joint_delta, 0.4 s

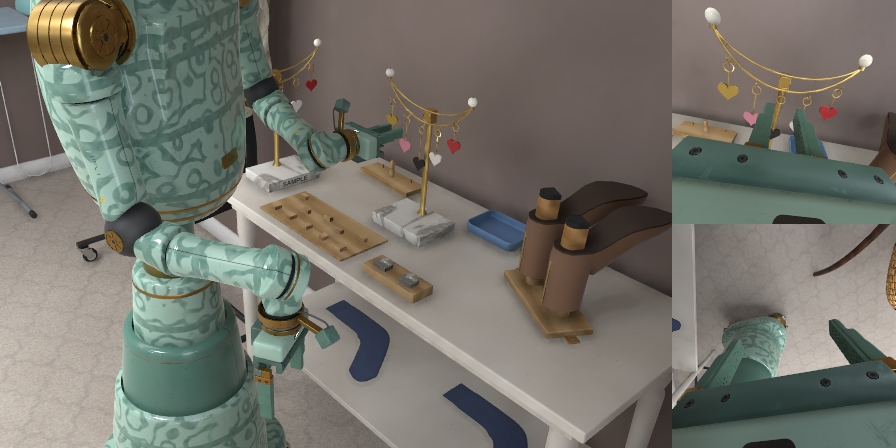R joints 7 -2 11 94 136 121 127, 372 -296 99, 0 0 -100, 0 -100 0, 110. L joints -3 31 -38 110 -25 -125 -41, 357 377 278, 53 85 -1, 85 -53 1, 26. Torso joints 483. Base. Camera 723 -1097 881, -28 83 -49, 94 33 2

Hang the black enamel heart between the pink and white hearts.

done
